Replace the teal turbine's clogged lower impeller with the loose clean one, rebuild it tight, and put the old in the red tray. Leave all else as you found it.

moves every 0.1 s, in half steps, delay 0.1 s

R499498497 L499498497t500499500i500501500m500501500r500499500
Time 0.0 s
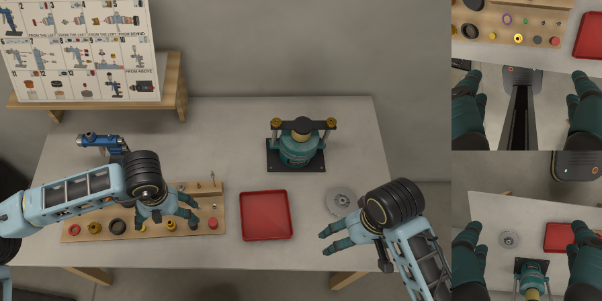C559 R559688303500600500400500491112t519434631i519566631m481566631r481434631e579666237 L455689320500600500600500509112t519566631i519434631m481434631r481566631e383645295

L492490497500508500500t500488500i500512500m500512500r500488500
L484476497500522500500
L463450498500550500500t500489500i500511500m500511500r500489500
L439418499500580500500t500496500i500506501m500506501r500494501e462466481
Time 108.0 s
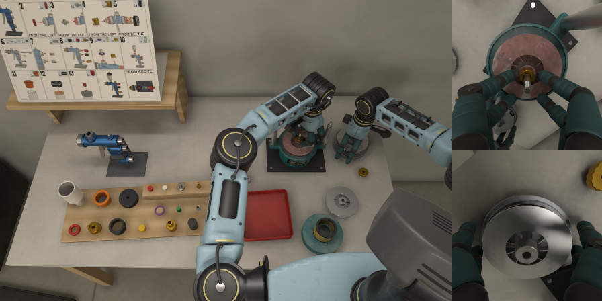C559 R593750400500600500447500415112t519427628i519572628m481572628r481428628e626674334 L550727395500600500442500581026t518521631i519479631m481479631r481521631e494661342

R499496497t500501500 L499500497t500495500i500505500m500505500r500495500
Lt500495500i500505500m500505500r500495500
Lt500495500i500505500m500505500r500495500
Lt500499500i500501500m500505500r500495500
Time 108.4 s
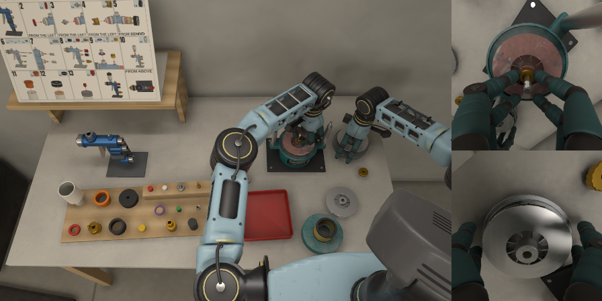C559 R593750400500600500447500415112t519428628i519572628m481572628r481428628e626674334 L550727395500600500442500581016t518516631i519484631m481485631r481515631e494661342

Lm500505500r500495500
Lt500500499i500500499m500505500r500495500
Lm500505500r500495500
Lm500505500r500495500
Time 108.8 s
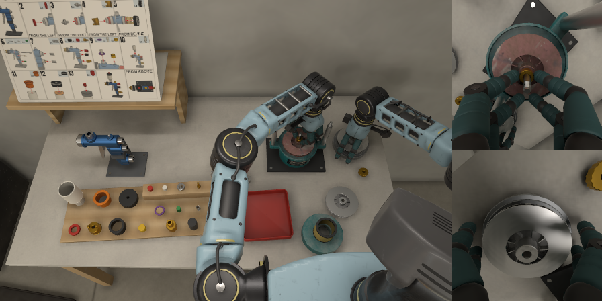C559 R593750400500600500447500415112t519428628i519572628m481572628r481428628e626674334 L550727395500600500442500581016t518516631i519483631m481491631r481509631e495661342

Lm500505500r500495500
Lt500496499i500507498m500505498r500494497
Lt500488495i500518493m500515491r500484491
Lt500482492i500527487m500524484r500476484
Lt500482491i500527485m500525483r500475483
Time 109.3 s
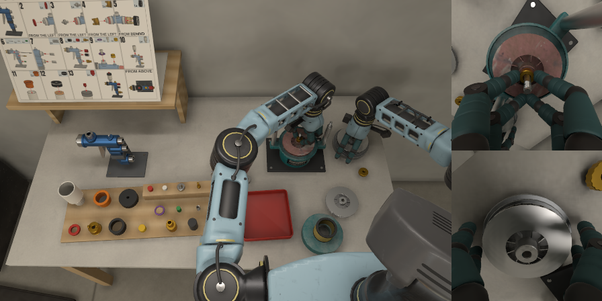C559 R593750400500600500447500415112t519428628i519572628m481572628r481428628e626674334 L550727395500600500442500581013t518514630i519485631m481494630r481505630e494661342

Lt500482492
hold
Lr500476484
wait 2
R501482498 L499484497
R499460496t500504503i500494503m500494503r500507503 L499466497
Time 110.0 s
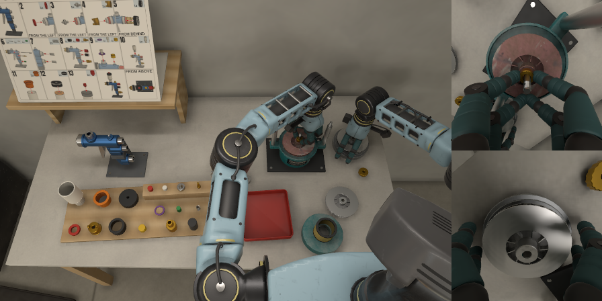C559 R593750400500600500447500415112t519428628i519572628m481572628r481428628e626674334 L550727395500600500442500581012t518514630i519486630m481495630r481505630e494661342

R498430493500498500500 L499432497
R495412484500494500500t500505503m500494503 L496402494
R488420458500480500500t500505501i500495501m500496501r500504501e541456490 L484370491500492500500
R478442425500462500500t500508502i500492503m500492503r500507503 L465358480500482500500
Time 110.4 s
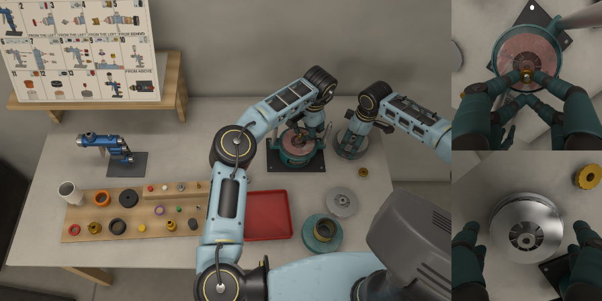C559 R592740399500600501448501414112t519433631i519567630m481566631r481434631e631669333 L549717395500600500442500581012t518514630i519486630m481495630r481505630e493655342

R466468388498438499500t500502500i500498501m500499500r500502501 L430370464500462500500
R457484357498418499500 L395400448500442500500
R450494340498404499500i500502499m500502499 L365452437500422500500
R448498333498396499500r500499499e549492472 L349504429498410499500
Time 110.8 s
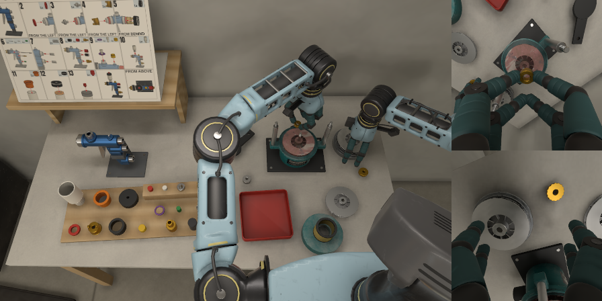C559 R587735383500600501478501403111t519436631i519563632m481564632r481437632e641665328 L539699390500600501426499568012t518514630i519486630m481495630r481505630e477645340

R448510333497398501500e537498476 L343562427498404499500
R451520341496406501500e524500485 L347610426498406499500
R462530367496426501500 L368644435498422499500
R472534400496446501500 L395664447496440499500e415560457
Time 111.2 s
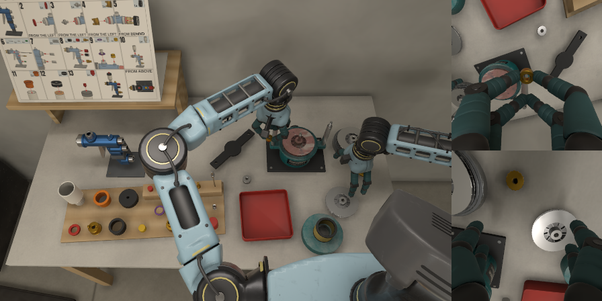C559 R579736359500600501529501404112t519436631i519564631m481564631r481436631e646665325 L516707380500600502403500525012t518514630i519486630m481495630r481505630e453649331

R482526439497468501500 L434666464498462499500e456558479
L467660479497480501500
R498506487 L487640489
L496618494
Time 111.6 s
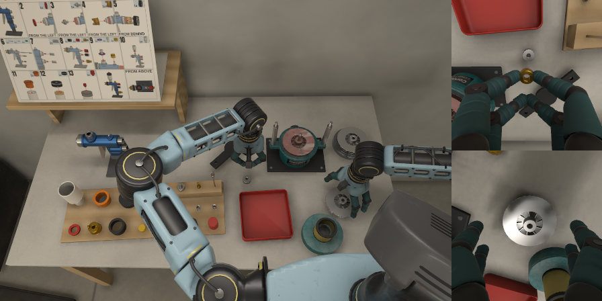C559 R576740350500600500546501411112t519436631i519564631m481564631r481436631e646666324 L505730376501600501400501505012t518514630i519486630m481495630r481505630e447656329

L499586496
L501560496
L501534496
L501520498t500487495i500521490m500519489r500481489
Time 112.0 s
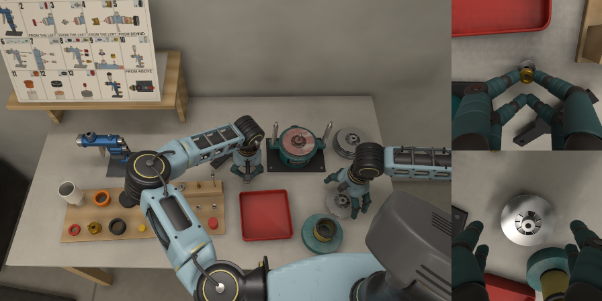C559 R576740349500600500546500411112t519436631i519564631m481564631r481436631e646666324 L505746375500600500400500504012t518514630i519486630m481495630r481505630e449662331

Lt500496498i500507497m500507497r500493497
Lt500501500i500499500m500499500r500501500
Lt500503500i500497500m500497500r500503500
Lt500505500i500495500m500495500r500505500
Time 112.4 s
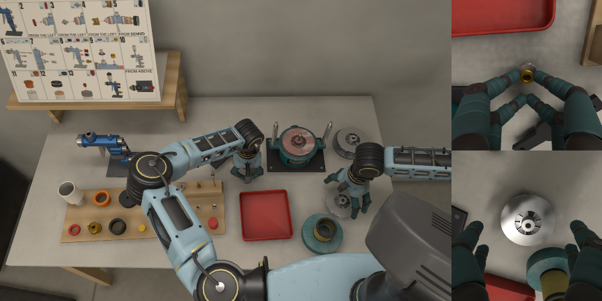C559 R576740349500600500546500411112t519436631i519564631m481564631r481436631e646666324 L505748375500600500400500504015t518515630i519484631m481493630r481507631e450663331

Lt500510500i500490500m500486500r500515500
Li500493500m500486500
Lt500503500i500497500r500512500
Lt500499500m500494500r500506500
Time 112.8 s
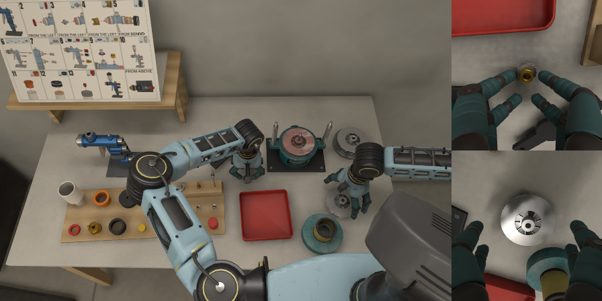C559 R576740349500600500546500411112t519436631i519564631m481564631r481436631e646666324 L505748375500600500400500504032t518525630i519476631m481481630r481519631e450663331

Lt500498501
L501494498
L501482498
L501462498t500507500i500494500m500493500r500507500
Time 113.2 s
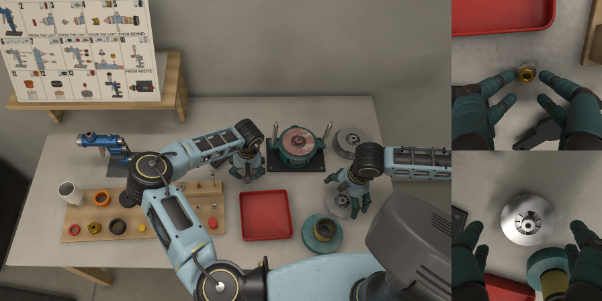C559 R576740349500600500546500411112t519436631i519564631m481564631r481436631e646666324 L505748375500600500400500504030t518523631i519477631m481478630r481523631e449663331

L499428497t500519500i500482501m500481501r500519501
L501394498t500529500i500470501m500470501r500530501
L504364499500502500500t500532500i500466500m500466500r500534500e489444488
L516348503500508500500e500438494
